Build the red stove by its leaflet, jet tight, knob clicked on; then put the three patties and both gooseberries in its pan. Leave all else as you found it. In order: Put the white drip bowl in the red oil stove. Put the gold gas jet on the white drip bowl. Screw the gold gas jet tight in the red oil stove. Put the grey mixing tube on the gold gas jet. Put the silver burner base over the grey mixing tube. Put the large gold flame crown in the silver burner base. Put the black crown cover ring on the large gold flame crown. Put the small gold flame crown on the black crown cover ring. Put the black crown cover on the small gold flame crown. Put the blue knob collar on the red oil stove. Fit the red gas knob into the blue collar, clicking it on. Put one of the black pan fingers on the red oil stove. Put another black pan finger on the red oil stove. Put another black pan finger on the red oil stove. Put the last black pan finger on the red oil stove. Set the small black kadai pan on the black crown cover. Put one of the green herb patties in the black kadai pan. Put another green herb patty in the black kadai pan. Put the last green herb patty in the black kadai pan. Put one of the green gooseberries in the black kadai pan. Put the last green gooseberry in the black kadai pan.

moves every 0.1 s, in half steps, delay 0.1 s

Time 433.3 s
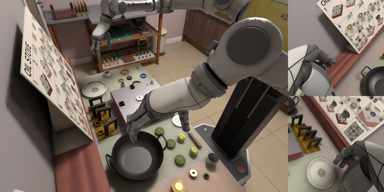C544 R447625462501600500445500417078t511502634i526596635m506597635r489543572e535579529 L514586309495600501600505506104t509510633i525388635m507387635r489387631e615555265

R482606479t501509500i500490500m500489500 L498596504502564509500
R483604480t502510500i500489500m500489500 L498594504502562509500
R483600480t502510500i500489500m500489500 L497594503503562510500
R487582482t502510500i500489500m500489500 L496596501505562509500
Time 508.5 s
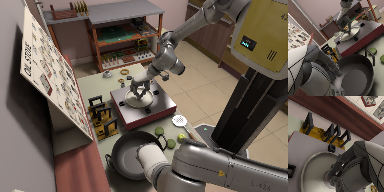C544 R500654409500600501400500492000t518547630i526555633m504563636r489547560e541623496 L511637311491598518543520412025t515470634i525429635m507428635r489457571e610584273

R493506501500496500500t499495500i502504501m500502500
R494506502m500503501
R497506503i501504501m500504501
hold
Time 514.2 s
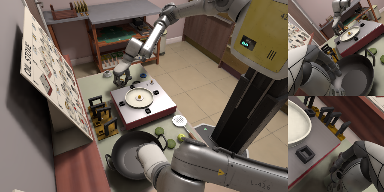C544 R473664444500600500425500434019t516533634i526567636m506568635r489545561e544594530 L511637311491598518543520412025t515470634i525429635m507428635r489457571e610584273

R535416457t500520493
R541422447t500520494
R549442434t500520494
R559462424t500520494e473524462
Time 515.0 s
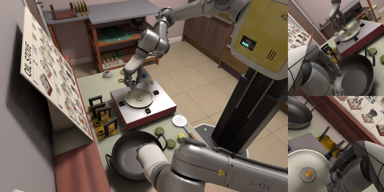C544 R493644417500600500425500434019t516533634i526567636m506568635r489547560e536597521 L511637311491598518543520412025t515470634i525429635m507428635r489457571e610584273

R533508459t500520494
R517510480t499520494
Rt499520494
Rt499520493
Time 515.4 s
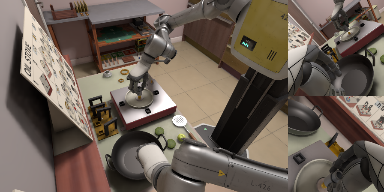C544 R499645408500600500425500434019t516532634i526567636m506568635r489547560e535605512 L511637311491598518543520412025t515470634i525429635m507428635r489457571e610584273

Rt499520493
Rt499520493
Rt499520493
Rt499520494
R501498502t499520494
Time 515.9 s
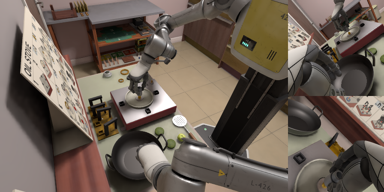C544 R499645408500600500425500434019t516533634i526567636m506568635r489547560e535605512 L511637311491598518543520412025t515470634i525429635m507428635r489457571e610584273

Rt499520494
R501498502t499520493i498488496
Rt498520493
Rt498520493
Rt498520493
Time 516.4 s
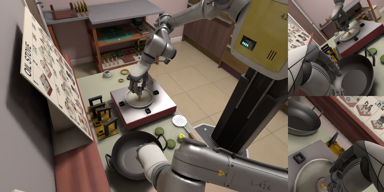C544 R499645409500600500425500434019t516532634i526567636m506568635r489547560e535605513 L511637311491598518543520412025t515470634i525429635m507428635r489457571e610584273

R503502500498500501500t498520494
R504508502t498520494
R505510503497500503500t498520494
R503510503t498520493
R501510502t498520493
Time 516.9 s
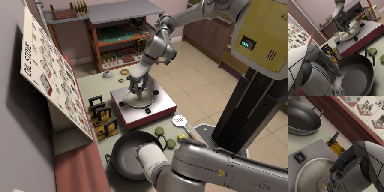C544 R499647409499600499425499434019t516532634i526567635m506568635r489547560e536606513 L511637311491598518543520412025t515470634i525429635m507428635r489457571e610584273

R502508499t498520493
R500506497t497520493
R502504499t497520494
R504500499t497520494
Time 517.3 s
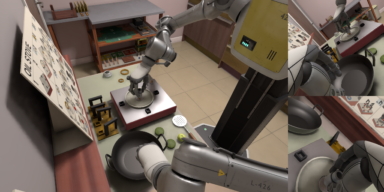C544 R499649409499600499425498434019t516532634i526567636m506568635r489547560e537607513 L511637311491598518543520412025t515470634i525429635m507428635r489457571e610584273

R506500500t497520494
R505500503t497520493
R504500505t497520493
R501502504t497520494
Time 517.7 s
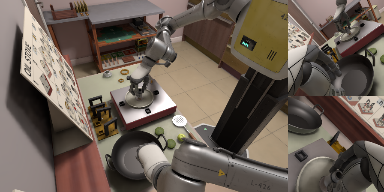C544 R499649409499600499425498434019t516532634i526567635m506568635r489547560e537607513 L511637311491598518543520412025t515470634i525429635m507428635r489457571e610584273

R500500503t497520494
R498498501t497520494
R499498498t497520493
R500500497t496520493
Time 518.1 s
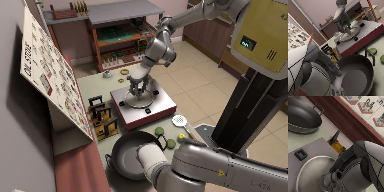C544 R499649409499600498425498434019t516532634i526567635m506568635r489547560e538607514 L511637311491598518543520412025t515470634i525429635m507428635r489457571e610584273

Rt496520493
R504502502t496520493
R504504502t496520494m501491497
R504506502t496520494
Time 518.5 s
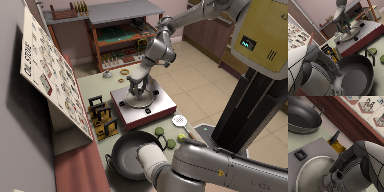C544 R499650409499600499425498434019t516532634i526567635m506568635r489547560e538607513 L511637311491598518543520412025t515470634i525429635m507428635r489457571e610584273

R503506500t496520493
R503504500t496520493m499492496
R503502500t496520493
Rt496520493
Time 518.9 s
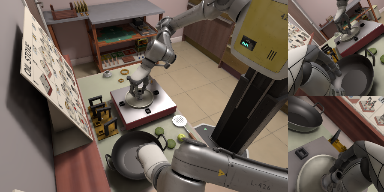C544 R499651409499600499425498434019t516532634i526567635m508568635r489547560e538608513 L511637311491598518543520412025t515470634i525429635m507428635r489457571e610584273

Rt496520494
Rt496520494
Rt496519494m500492497
Rt498509498i499495499m500496499
Rt500500499i500501500m499500500
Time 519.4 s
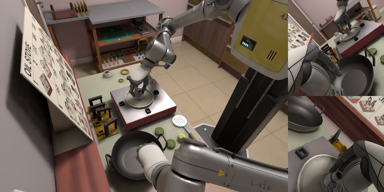C544 R499652409499600499425498434019t515532634i526567636m507568635r489547560e538608513 L511637311491598518543520412025t515470634i525429635m507428635r489457571e610584273

Rt500499500m500501500
Ri500501500
R503492500m500501500
R503482500t500499500i500501500m500502500
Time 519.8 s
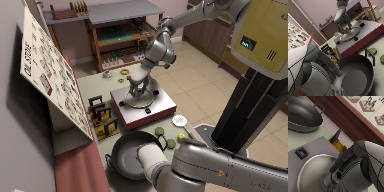C544 R499651409499600499425498434023t515530634i526569636m507570635r489547560e538608513 L511637311491598518543520412025t515470634i525429635m507428635r489457571e610584273

R497464505t499495500i500506500m500506500r500499501
R489448515t499491500i499511500m500509500r500498505
R472454535t498490500i499512500m500511500r500497507e485446531
R453478559t499491500i500510500m500509500r500497507
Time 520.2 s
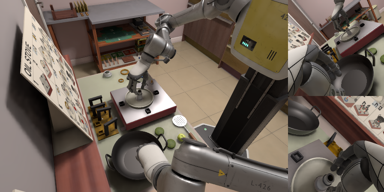C544 R497644411498600498425498434037t514524634i526577636m507577635r489545563e536604515 L511637311491598518543520412025t515470634i525429635m507428635r489457571e610584273

R438502579t499495500r500499506
R433514585
R432518587500500500500m500501500
R429518586r500500501
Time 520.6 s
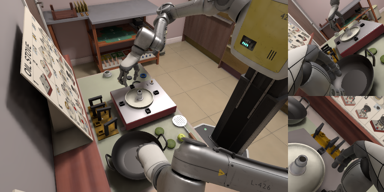C544 R484644427499600498425498434051t513517634i526585636m507584635r489544570e538592526 L511637311491598518543520412025t515470634i525429635m507428635r489457571e610584273

R431518585502500499500
R431516582
R434516583
R432516584
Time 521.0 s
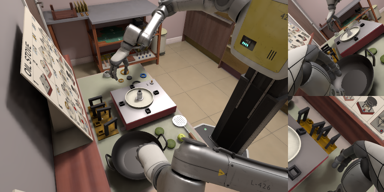C544 R469649446500600499425499434051t513517634i526585636m507585635r489543571e541582532 L511637311491598518543520412025t515470634i525429635m507428635r489457571e610584273

R431516585
R431516585
R432516584
R434516583503500500500
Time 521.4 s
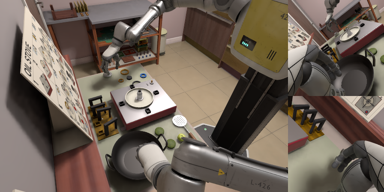C544 R455653464500600499425499434051t513517634i526585636m507585635r489543571e540576534 L511637311491598518543520412025t515470634i525429635m507428635r489457571e610584273

R445512568
R462508548
R481504527
R495498510
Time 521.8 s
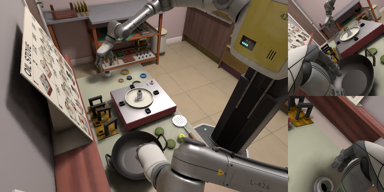C544 R444656477501600499425500434051t513517634i526585636m507585635r489543571e536574531 L511637311491598518543520412025t515470634i525429635m507428635r489457571e610584273

hold
hold
hold
hold
hold
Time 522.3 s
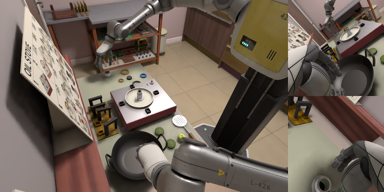C544 R443656478500600500425500434051t513517634i526585636m507585635r489543571e536574531 L511637311491598518543520412025t515470634i525429635m507428635r489457571e610584273

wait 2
R503516497
R505536496501502502500
R505550496
R504550499
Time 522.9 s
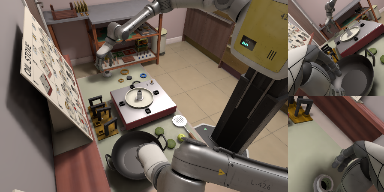C544 R444660478500600500425500434051t513517634i526585636m507585635r489543571e536577530 L511637311491598518543520412025t515470634i525429635m507428635r489457571e610584273

R503536500
R503520500
hold
hold
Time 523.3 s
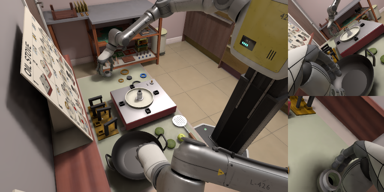C544 R444668478500600500425500434051t513517634i526585636m507585635r489543571e536583528 L511637311491598518543520412025t515470634i525429635m507428635r489457571e610584273

R502496499
hold
Rt500502500i500497500m500498500
Rt501505500i500494500m500495500
hold
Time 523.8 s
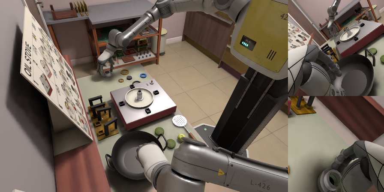C544 R443669478500600500425500434047t513519634i526582636m507582635r489543571e536583528 L511637311491598518543520412025t515470634i525429635m507428635r489457571e610584273

Rt501504500i499494499m500495500
Rt501504500i500493500m500495500
Ri500494500m500495500
Rt500499500i500501500m500495500
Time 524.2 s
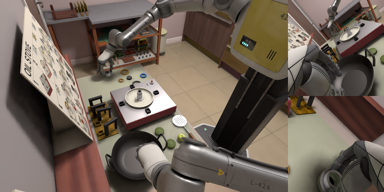C544 R444669478500600500425500434037t514522634i526576636m507577635r489543571e536583528 L511637311491598518543520412025t515470634i525429635m507428635r489457571e610584273

Rt500504499i499497499m500499499
Rt501513497i499494498m500496498r500500498
Rt502518497i499491498m500495498r500500497
Rt501515497r500500497
Rt501515497m500494498r500500497
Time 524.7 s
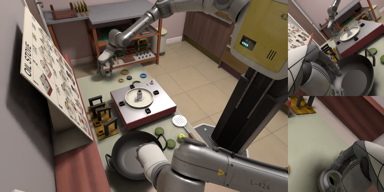C544 R444669478500600500425500434034t514524634i526574635m507576635r489544569e536583528 L511637311491598518543520412025t515470634i525429635m507428635r489457571e610584273

Rt501515497m500493498r500500497
Rt501515497i499491498r500500497
Rt501516497r500501497
Rt501517496r500501497
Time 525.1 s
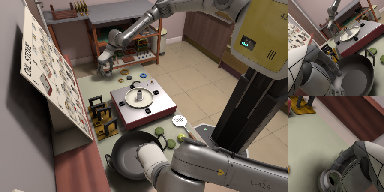C544 R444669478500600500425500434034t514524634i526574635m507575635r489544565e536583528 L511637311491598518543520412025t515470634i525429635m507428635r489457571e610584273

R504490499t501517496r500501497
R508480494t501517496i498490498m499492498
R519468479t501518496r500501498
R534460463t501518496
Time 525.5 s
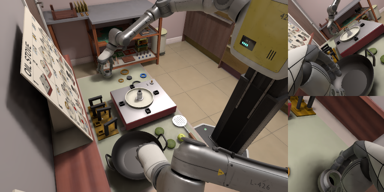C544 R444666477500600500424500434034t514524634i526574635m507575635r489545562e536582528 L511637311491598518543520412025t515470634i525429635m507428635r489457571e610584273

R551458443t501519495i499489497m500492497r500502499
R561458430t501521495i499488497m500491497
R566460423t501521495
R563462423t501521495
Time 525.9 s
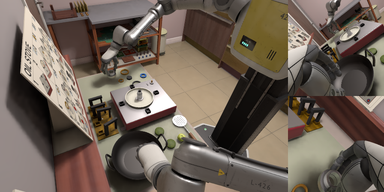C544 R454658464499600501424500435034t514524634i526574635m507575635r489547560e539579532 L511637311491598518543520412025t515470634i525429635m507428635r489457571e610584273

R566462423t501521495
R566462423t501521495e496512493
R566462423t501521495e492514488
R566462423t501521495e489518483
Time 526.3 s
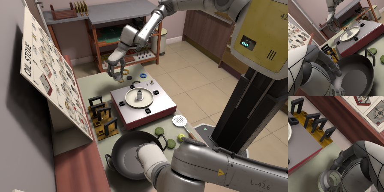C544 R468651448499600501424500435034t514524634i526574635m507575635r489547560e541581533 L511637311491598518543520412025t515470634i525429635m507428635r489457571e610584273

R566460423t501521495
R566460423t501521495
R565460422t501521495
R564464424t501521495
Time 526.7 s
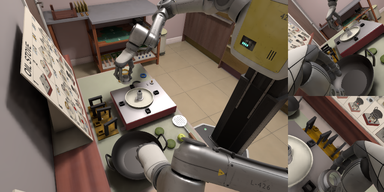C544 R481643431499600501424500435034t514524634i526574635m507575635r489547560e538586529 L511637311491598518543520412025t515470634i525429635m507428635r489457571e610584273

R564466424t501521495
R563470426t501521495
R558484432t501520495
R550500444t501520495
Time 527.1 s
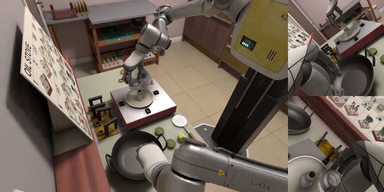C544 R495636413499600500424500435034t514524634i526574635m507575635r489547560e532596517 L511637311491598518543520412025t515470634i525429635m507428635r489457571e610584273

R533512464t501521495
R517516483t501521495
R506512495t501521495
Rt501520495
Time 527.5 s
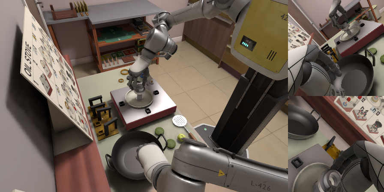C544 R499639408500600501424500434034t514524634i526574635m507575635r489547560e531600512 L511637311491598518543520412025t515470634i525429635m507428635r489457571e610584273

R501498502t501520495
Rt501521495
Rt501521495
Rt501521495
R501498502t501520495
R500498503t501520495
Rt501520495
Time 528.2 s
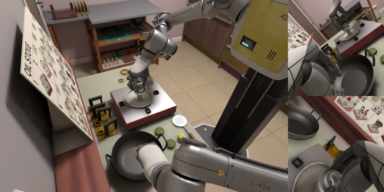C544 R499639408500600500425500434034t514524634i526574635m507575635r489547560e532601512 L511637311491598518543520412025t515470634i525429635m507428635r489457571e610584273

Rt501521495
Rt501521495
Rt501520495
R502500499500500497500t501520495
R499504498502500493500t501520495
R496508498504500489500t501520495
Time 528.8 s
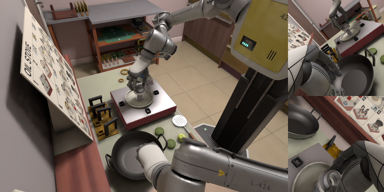C544 R499640408502600501425502434034t514524634i526574635m507575635r489547560e531600512 L511637311491598518543520412025t515470634i525429635m507428635r489457571e610584273

R495508497505500488500t501520495
R496508495505500488500t500520495
R499506498505500490500t500520495
R500506500t500520495
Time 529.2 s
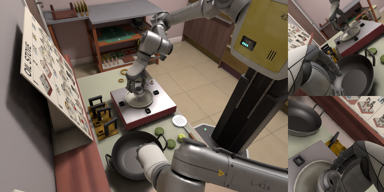C544 R498642408510599504425510435034t514524634i526574635m507575635r489547560e529599510 L511637311491598518543520412025t515470634i525429635m507428635r489457571e610584273

R503504500t500520495
R504502502t500520495
R504500502t500520495i498488497
R504500502t500520495
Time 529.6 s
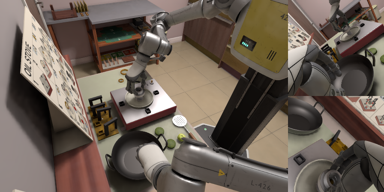C544 R498643408511599505425512435034t514524634i526574635m507575635r489547560e529599509 L511637311491598518543520412025t515470634i525429635m507428635r489457571e610584273

R505500503t500520495
Rt500520495
R505498503497500503500t500520495
R507498505492500506500t500520495
